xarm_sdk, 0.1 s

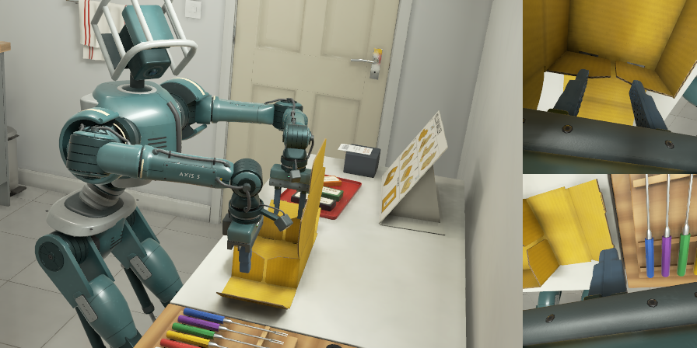R 498 -340 932, 1 15 -99, 14 -98 -15, 0. L 456 68 891, 0 0 -100, -99 -15 0, 52. Base. Camera 930 -1521 1609, -31 88 -35, 93 36 9
right.set_servo_cartesian([498.2, -340.3, 932.1, -171.6, -1.9, 7.7])
right.set_gripper_position(0)
left.set_servo_cartesian([456.0, 68.2, 890.8, -179.8, -0.1, -81.6])
left.set_gripper_position(403)
base.move(0.0, 0.0, 0.0)

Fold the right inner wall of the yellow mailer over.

right.set_servo_cartesian([512.2, -358.4, 891.6, -168.2, 0.1, 7.9])
right.set_gripper_position(1)
left.set_servo_cartesian([457.0, 68.9, 884.8, -180.3, 0.1, -81.6])
left.set_gripper_position(404)
